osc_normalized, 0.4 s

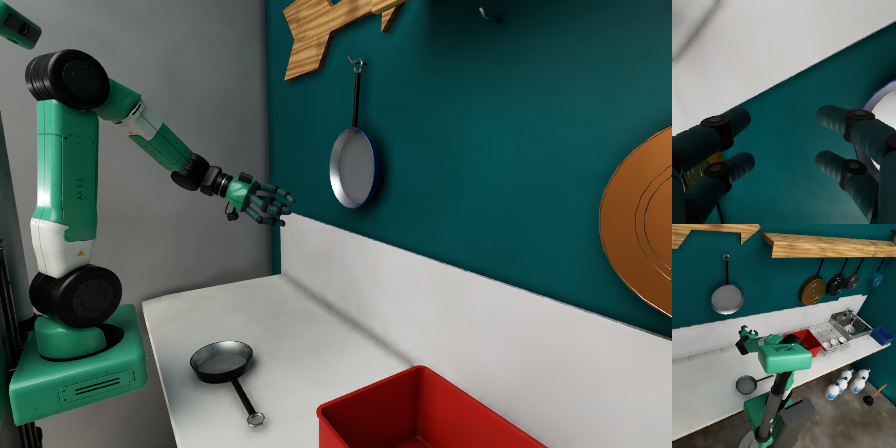R 507 15 421, 79 -47 -39, 60 74 31, 45, tips 18 -30 146, 18 30 146, -18 31 146, -18 -30 146. Camera 127 -830 572, 52 83 -20, 85 -53 1

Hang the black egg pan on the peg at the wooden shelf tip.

[-0.302, -0.094, -0.554, 0.266, 0.444, -0.358, 0.29, 0.000, 0.000, 0.000, 0.000, 0.000, 0.000, 0.000, 0.000, 0.000, 0.000, 0.000, 0.000]
